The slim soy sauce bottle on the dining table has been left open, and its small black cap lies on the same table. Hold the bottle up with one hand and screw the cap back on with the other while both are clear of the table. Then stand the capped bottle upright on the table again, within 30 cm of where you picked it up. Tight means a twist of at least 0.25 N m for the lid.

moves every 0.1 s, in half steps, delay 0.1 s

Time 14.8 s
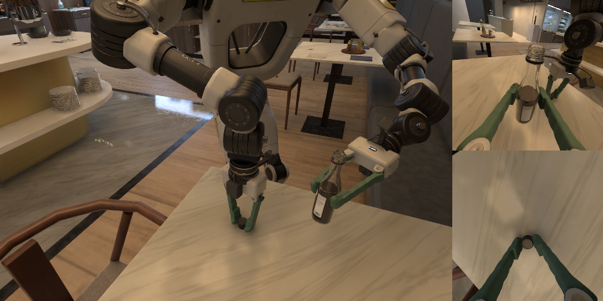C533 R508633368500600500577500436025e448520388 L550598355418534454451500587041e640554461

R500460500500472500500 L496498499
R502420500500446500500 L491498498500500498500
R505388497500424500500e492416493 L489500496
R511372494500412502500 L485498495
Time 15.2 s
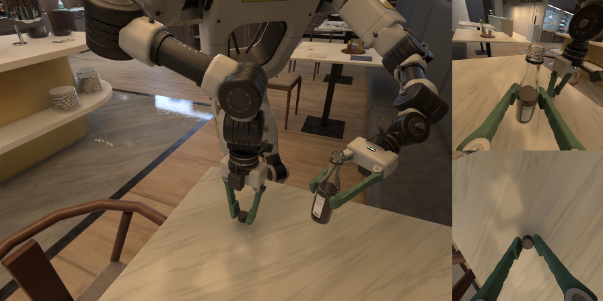C533 R509621368500600499592499461025e446509387 L549598355418535454451500587041e639553460

R517370494500406502500 L483498495
R521374494500402502500 L481500496500498498500
R526378488502402502500 L484500493
R530390486502406502500e531416504 L483498495
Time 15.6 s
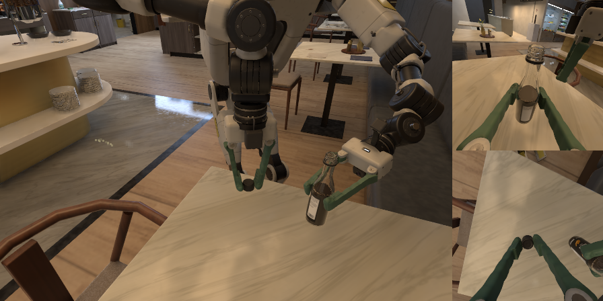C533 R512597367500600499598500522025e447495387 L546598354419535453450501587041e637553459

R534402485500410502500e539410510 L485498495
R539414484500410500500e549394520 L485500495498500498500
R543420481500410500500e559396526 L487498495
R545428478500410500500e558422525 L485498495
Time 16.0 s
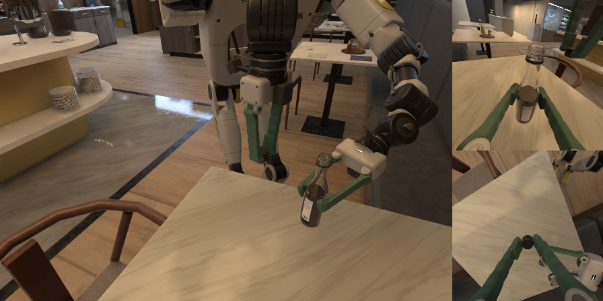C533 R520573363500600500555500584025e459470391 L542598352419535453450502587041e634553457

R548440478500408500500e561448520 L485498495
R552454475500408500500e565460519 L483500495500500498500
R558468474498408500500 L487500495
R560478473498414500500 L489498496
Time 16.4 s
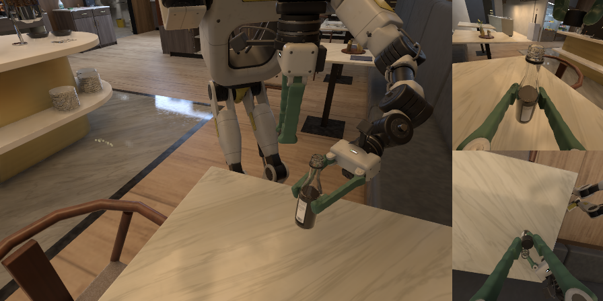C533 R531561357500600500490500599025e473460395 L538598351419535453450503587041e631553456

R551488479498432500500 L493500497
R534498485500452500500 L496500499
R516512490500476498500e517518494
R504520497e497526486 L496500501
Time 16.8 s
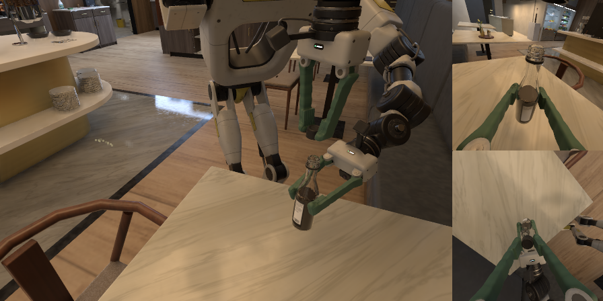C533 R540559353500600500447500585025e483461397 L537598351420536452450503587041e630553456

R498522500
R498520500500500500500
hold
hold
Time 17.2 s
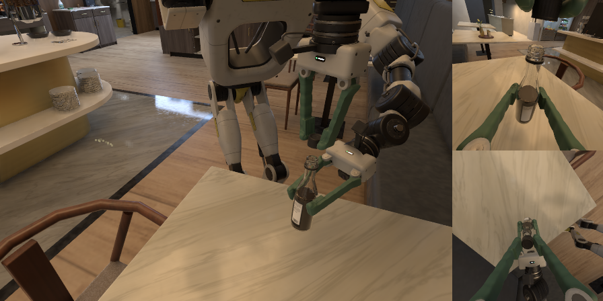C533 R540564353500600500447500584025e482464395 L537598351420536452450503587041e630553456

R500500502
hold
R500502500
R500512498500498502500
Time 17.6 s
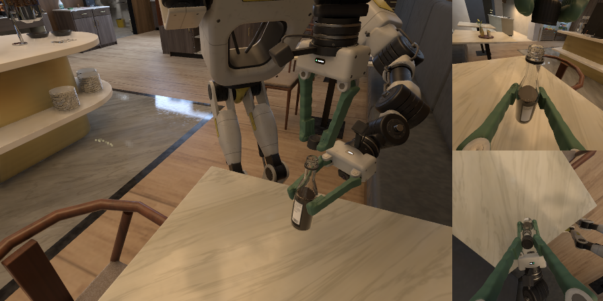C533 R540564353500600500447501585025e482464395 L537598351420536452450503587041e630553456

R500522498
R502526498
R502522498
R500518500
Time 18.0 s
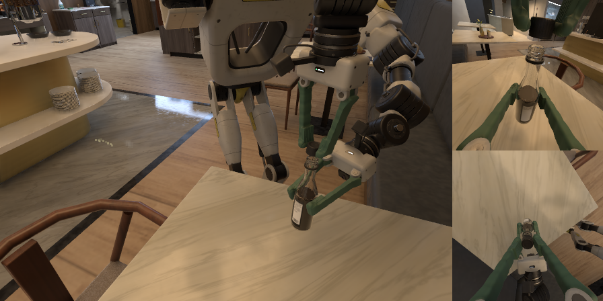C533 R540568353499600500446500584025e484467394 L537598351420536452450503587041e630553456

R500516502
R500516502
R500514500
R500512500
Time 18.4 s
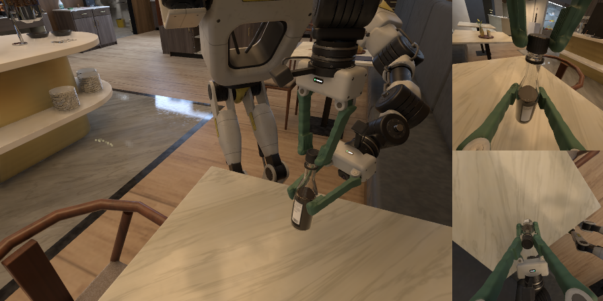C533 R540572353499600500446500584025e483469393 L537598351420536452450503587041e630553456

R500510500
hold
R498504500 L500496500
hold
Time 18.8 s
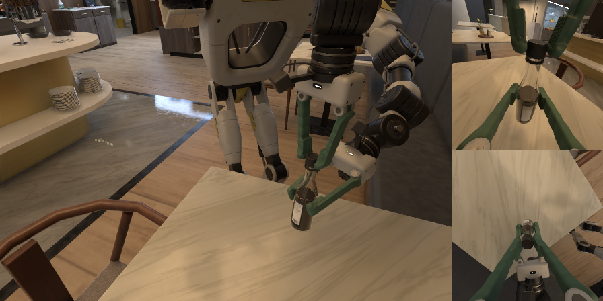C533 R540573353500600500446500584025e483469393 L537599351420536453450503587041e630553456

hold
R500504500500522500500
R500504500500548502500
R498504500502576502500
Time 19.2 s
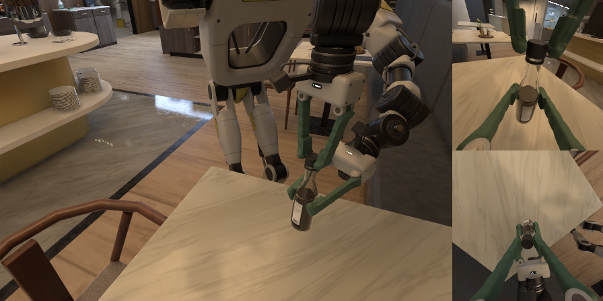C533 R540573353500600500455500589025e483471393 L537599351420536453450503587041e630553455

R500504500500596500500
R498504500500606502500
R498504500502608502500
R498504500502608502500
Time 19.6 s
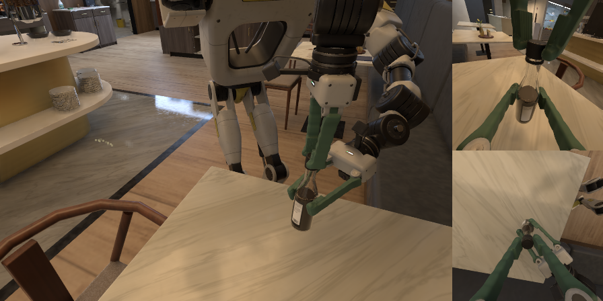C533 R540573353499600500514500599025e483475391 L537599351420536453450503587041e630553455

R498504500500608502500
R498504502500606502500
R498504502502604502500
R498504500502604502500
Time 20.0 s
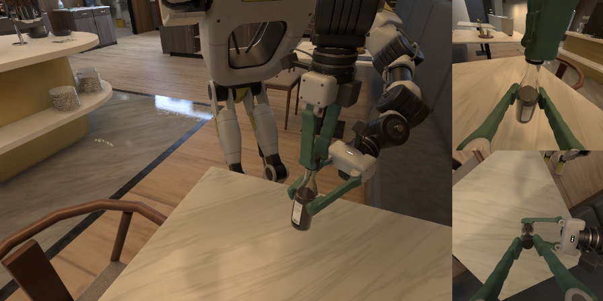C533 R540573353499600501585500552025e482481389 L537598351420536453450503587040e630553456

R498504500502604502500e499516496
R498504502500602502500
R498504502500600502500
R498504502502598502500
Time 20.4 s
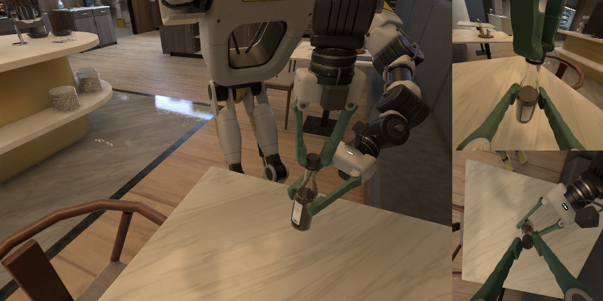C533 R540573352500600502599500489025e481484389 L537598351420536453450503587040e630553455

R498504502502598502500
R498502502500598502500
R498504502502598502500
R498504502502598500500
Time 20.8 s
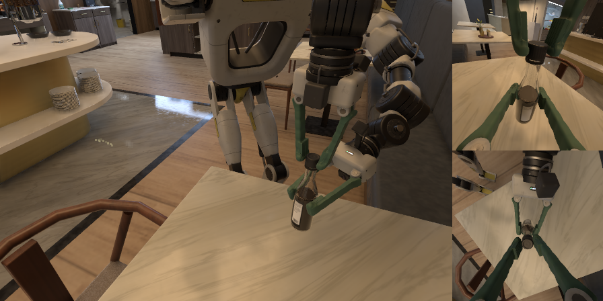C533 R540574353501600502567501426025e480485388 L537598351419536453450503587040e630553455

R500502502502596502500
R500502502502594502500e502494500
R500502502502594502500e498496500 Le504494497
R498502502502594502500e500502498
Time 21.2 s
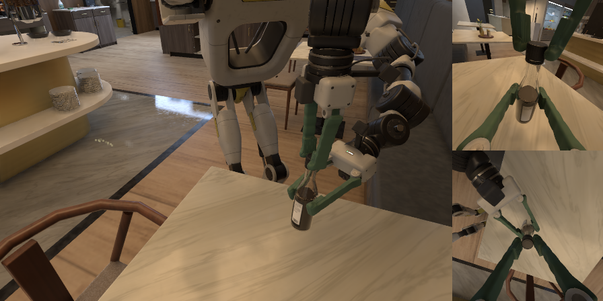C533 R540574353502600501503501400025e479485388 L537598351420536453450502587040e630553455

R500502502500594500500e496500499
R498504502502596502500
R500500500502590502500e505494503
R500506502502578502500e503482504 Le502504500
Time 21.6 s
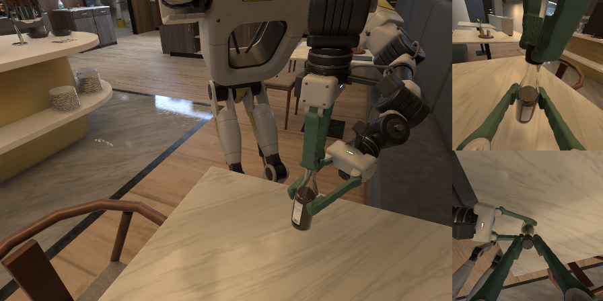C533 R540573353502600500438501422025e478485388 L537598351419536453450503587040e630551455

R500502502500562500500e499474504
R500496498500544500500e501474504
R496506501502526500500
hold
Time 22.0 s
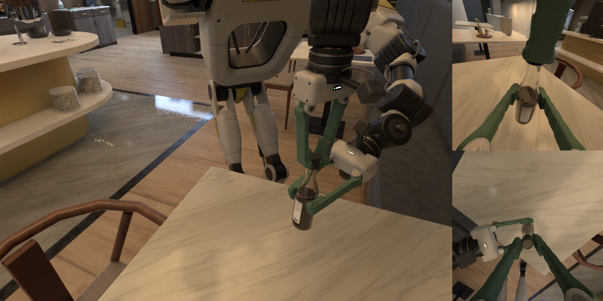C533 R540574353502600500409502458025e479480389 L537598351419536454452502587040e630551454

hold
R500502498500504502500
hold
hold
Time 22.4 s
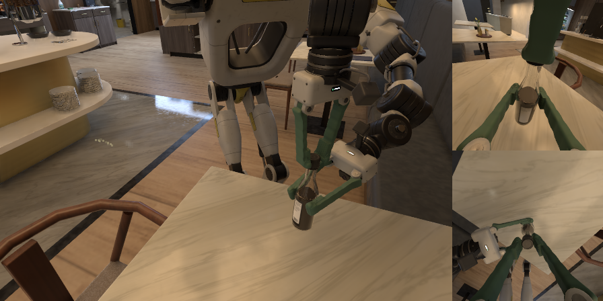C533 R540574353502600501408502460025e479480389 L537598351419536454452502587039e630551454

R498504498500504500536
hold
hold
hold
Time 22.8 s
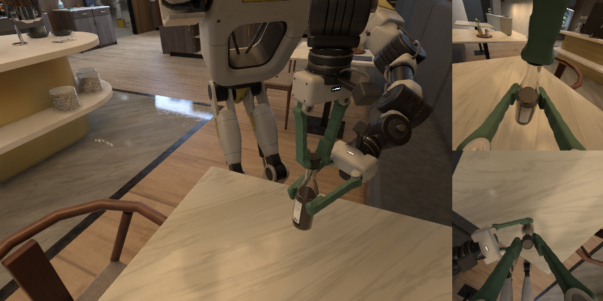C533 R540574353502600501408502461031e479480389 L537598350419536453451503587039e630552455

hold
hold
R498494500e501486504 L500504500
R496480501e500468508 L500508502
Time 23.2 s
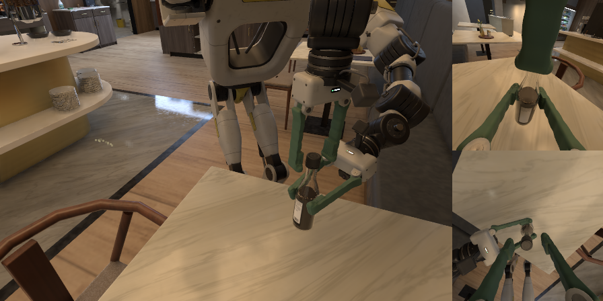C533 R540574353502600501408502462062e479479389 L537598351420536452450503587039e630552455

R488466501e494456511 L497518507
R474458501e478448513 L495530513500500502500
R458460503e457456509 L494542520
R446464505e450466506 L494550520498500502500
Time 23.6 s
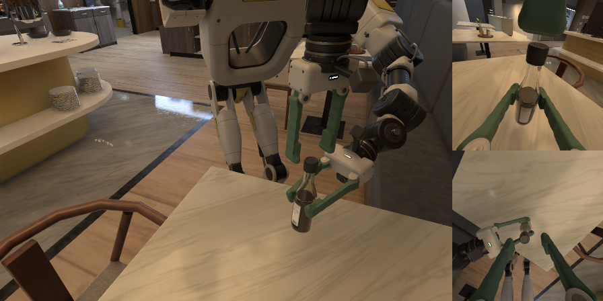C533 R537568353501600500408502462062e477472391 L536602352419535453450502587039e629554456

R442472504e447464509 L493550516
R440480505e445466512 L496538509
R442486506 L500522502
R446490505 L500516500
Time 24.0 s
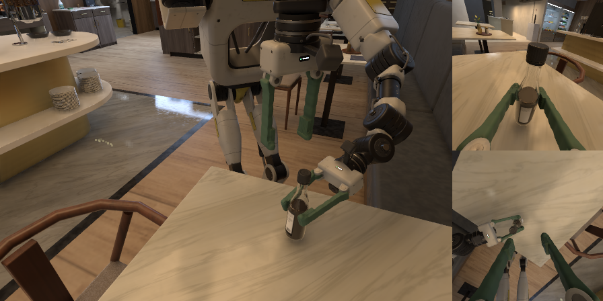C533 R524562354502600500408502462062e462464393 L535613355419534452450503587039e626559459

R456492503 L500512500
R472496502 L500510500
R486498501 L502508500
R494498501
